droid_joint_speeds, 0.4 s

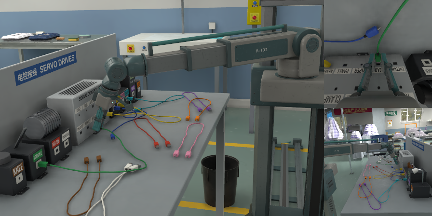R joints 57 87 128 130 -12 -68 35, 438 -689 51, 1 -37 -93, 100 1 0, 14. Torso joints 634. Base. Camera 1686 -49 537, -91 -29 -30, -29 96 -4

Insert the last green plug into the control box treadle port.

[0.02, 0.00, 0.011, 0.011, 0.01, 0.00, -0.02, 1.00, 0.000, 0.000, 0.000, 0.000]
